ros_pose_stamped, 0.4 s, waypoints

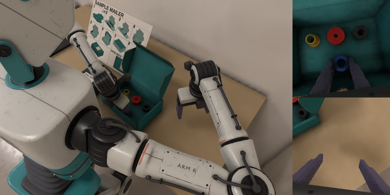R 382 -364 141, 18 0 -98, 63 -76 11, 100. L 328 -71 19, 27 -6 -96, -23 -97 0, 40. Base. Camera -92 -424 790, 54 31 -78, 49 -87 0
right_pose: {position: {x: 0.3818, y: -0.3644, z: 0.1411}, orientation: {x: 0.936, y: 0.342, z: 0.084, w: 0.028}}
right_gripper: {position: 0.1001}
left_pose: {position: {x: 0.3276, y: -0.0710, z: 0.0187}, orientation: {x: 0.983, y: -0.113, z: 0.141, w: 0.015}}
left_gripper: {position: 0.0404}
base: {forward: 0.0000, left: 0.0000, turn_left: 0.000}

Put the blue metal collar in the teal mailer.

right_pose: {position: {x: 0.3817, y: -0.3645, z: 0.1412}, orientation: {x: 0.936, y: 0.342, z: 0.084, w: 0.028}}
left_pose: {position: {x: 0.3275, y: -0.0710, z: 0.0169}, orientation: {x: 0.983, y: -0.113, z: 0.140, w: 0.016}}
left_gripper: {position: 0.0504}
